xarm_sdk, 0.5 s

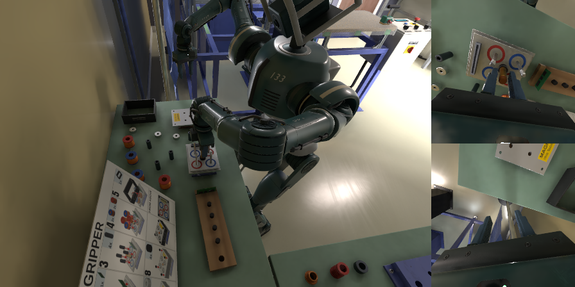R 258 -431 157, 0 0 -100, 95 30 0, 50. L 348 22 98, 0 -1 -100, 12 99 -1, 24. Base. Camera 554 527 728, -31 -61 -73, -91 41 4
right.set_servo_cartesian([257.9, -430.7, 156.6, 179.9, -0.1, 107.4])
right.set_gripper_position(383)
left.set_servo_cartesian([347.7, 22.0, 98.1, -179.6, -0.2, 173.0])
left.set_gripper_position(186)
base.move(0.0, 0.0, 0.0)

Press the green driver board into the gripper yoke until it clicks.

right.set_servo_cartesian([257.8, -430.9, 156.3, 179.9, -0.1, 107.4])
left.set_servo_cartesian([348.2, 22.4, 123.6, -179.6, -0.3, 173.0])
left.set_gripper_position(192)
